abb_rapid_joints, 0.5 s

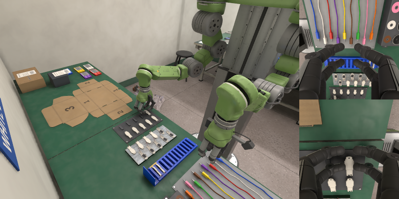R joints 15 -36 77 60 135 126 -61, 416 -290 12, 0 0 -100, -100 -1 0, 13, tips 19 -14 131, 18 14 130, -18 15 131, -18 -15 131. L joints -3 -11 85 45 105 165 -72, 505 172 163, 0 0 -100, 100 0 0, 18, tips 18 17 147, 18 -17 146, -18 -17 146, -18 17 146. Torso joints 672. Base. Camera 897 277 636, -55 -60 -59, -75 66 2
T_ROB_R: MoveAbsJ [15.4,-35.8,77.1,60.0,135.3,126.4,-60.6], vmax, fine, tool0;
T_ROB_R: g_MoveTo 12.8;
T_ROB_R: Set_thumb [18.8,-14.4,130.5];
T_ROB_R: Set_index [18.4,14.4,130.1];
T_ROB_R: Set_middle [-18.4,14.8,130.6];
T_ROB_R: Set_ring [-18.4,-15.0,131.2];
T_ROB_L: MoveAbsJ [-3.3,-11.4,85.3,44.5,104.9,165.1,-72.1], vmax, fine, tool0;
T_ROB_L: g_MoveTo 18.0;
T_ROB_L: Set_thumb [18.4,17.0,146.7];
T_ROB_L: Set_index [18.4,-16.9,146.4];
T_ROB_L: Set_middle [-18.4,-16.9,146.4];
T_ROB_L: Set_ring [-18.4,17.0,146.4];
Set_torso [672.0];
Set_base [0.0,0.0,0.0];

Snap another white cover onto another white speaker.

T_ROB_R: MoveAbsJ [9.3,-34.2,76.9,65.5,127.1,138.4,-26.7], vmax, fine, tool0;
T_ROB_R: g_MoveTo 13.2;
T_ROB_R: Set_thumb [18.8,-14.4,130.3];
T_ROB_R: Set_index [18.4,14.7,130.3];
T_ROB_R: Set_middle [-18.4,13.9,130.3];
T_ROB_R: Set_ring [-18.4,-14.0,130.4];
T_ROB_L: g_MoveTo 18.3;
T_ROB_L: Set_thumb [18.4,17.0,146.9];
T_ROB_L: Set_index [18.4,-17.3,146.5];
T_ROB_L: Set_middle [-18.4,-17.3,146.5];
T_ROB_L: Set_ring [-18.4,17.3,146.5];
Set_base [0.1,0.0,0.0];
